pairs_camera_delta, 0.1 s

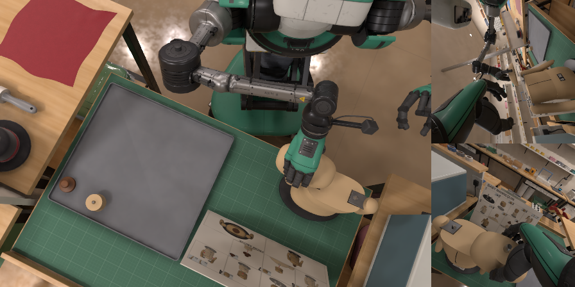R 234 55 880, 21 24 95, -40 90 -14, 80, tips 14 0 124, 21 94 125, 4 96 125, -13 95 122, -27 91 109. L 497 -41 881, -29 95 9, 94 26 22, 46, tips 15 -17 125, 24 -77 126, 6 -78 125, -10 -40 66, -21 -39 60. Base. Camera 1187, 0 -20 -98

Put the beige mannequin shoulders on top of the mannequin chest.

R: position x=+48 y=+25 z=-2 rotation rx=-0.9 ry=+0.5 rz=-0.1 grip=-15 thumb thumb_x=+1 thumb_y=+37 thumb_z=-3 index index_x=-1 index_y=-20 index_z=+0 middle middle_x=+0 middle_y=-11 middle_z=+0 ring ring_x=+0 ring_y=-6 ring_z=+0 little little_x=+0 little_y=+0 little_z=+0 | L: position x=+0 y=+0 z=+0 rotation rx=+0.0 ry=+0.0 rz=+0.1 grip=+1 thumb thumb_x=+0 thumb_y=+0 thumb_z=+0 middle middle_x=+0 middle_y=+1 middle_z=+0 ring ring_x=+0 ring_y=+0 ring_z=-1 little little_x=+0 little_y=+0 little_z=-1
